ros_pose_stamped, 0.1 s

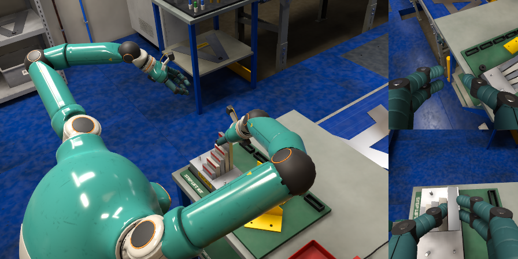R 466 73 182, 3 68 -73, 100 -1 3, 8, tips 0 -13 145, 12 12 146, -12 12 146. L 466 316 251, 62 -34 -71, -48 -88 -1, 25, tips 0 22 145, 12 -21 147, -12 -21 146. Base. Camera -90 -722 1038, 37 67 -64, 84 -54 -8
right_pose: {position: {x: 0.4656, y: 0.0727, z: 0.1823}, orientation: {x: -0.657, y: -0.660, z: -0.269, w: 0.246}}
right_gripper: {position: 0.0075}
right_thumb: {thumb_x: 0.0000, thumb_y: -0.0125, thumb_z: 0.1447}
right_index: {index_x: 0.0115, index_y: 0.0123, index_z: 0.1464}
right_middle: {middle_x: -0.0115, middle_y: 0.0119, middle_z: 0.1462}
left_pose: {position: {x: 0.4662, y: 0.3161, z: 0.2514}, orientation: {x: 0.895, y: -0.229, z: 0.372, w: 0.092}}
left_gripper: {position: 0.0254}
left_thumb: {thumb_x: 0.0000, thumb_y: 0.0217, thumb_z: 0.1453}
left_index: {index_x: 0.0115, index_y: -0.0207, index_z: 0.1466}
left_middle: {middle_x: -0.0115, middle_y: -0.0209, middle_z: 0.1463}
base: {forward: 0.0000, left: 0.0000, turn_left: 0.000}

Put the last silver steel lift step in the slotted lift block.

right_pose: {position: {x: 0.4650, y: 0.0716, z: 0.1794}, orientation: {x: -0.657, y: -0.660, z: -0.270, w: 0.245}}
right_gripper: {position: 0.0000}
right_thumb: {thumb_x: 0.0000, thumb_y: 0.0155, thumb_z: 0.1287}
right_index: {index_x: 0.0115, index_y: -0.0111, index_z: 0.1348}
right_middle: {middle_x: -0.0115, middle_y: -0.0104, middle_z: 0.1349}
left_pose: {position: {x: 0.4658, y: 0.3160, z: 0.2516}, orientation: {x: 0.895, y: -0.229, z: 0.372, w: 0.092}}
left_gripper: {position: 0.0261}
left_thumb: {thumb_x: 0.0000, thumb_y: 0.0217, thumb_z: 0.1448}
left_index: {index_x: 0.0115, index_y: -0.0213, index_z: 0.1463}
left_middle: {middle_x: -0.0115, middle_y: -0.0217, middle_z: 0.1461}
